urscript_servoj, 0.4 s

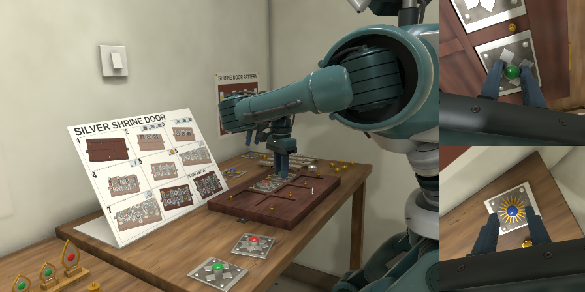R joints 85 36 -99 47 -96 62 -147, 670 -389 67, 32 -11 -94, -34 -94 0, 38. L joints 77 -3 -93 83 -103 86 -33, 386 -107 40, 0 0 -100, 87 -50 1, 27. Torso joints 348. Base. Camera -88 834 359, 60 -77 -21, -80 -60 -5
servoj([1.4889, 0.6363, -1.7256, 0.8153, -1.6673, 1.0799, -2.5602]) # right
rq_move(166) # right
servoj([1.3407, -0.0581, -1.6190, 1.4470, -1.7987, 1.5059, -0.5730]) # left
rq_move(193) # left
set_torso([0.348])
set_base([0.000, 0.000, 0.0000])

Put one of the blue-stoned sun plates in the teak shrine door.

servoj([1.4261, 0.5952, -1.7247, 0.7454, -1.6696, 1.0179, -2.5897]) # right
servoj([1.3409, -0.0578, -1.6168, 1.4464, -1.7963, 1.5070, -0.5745]) # left
rq_move(179) # left
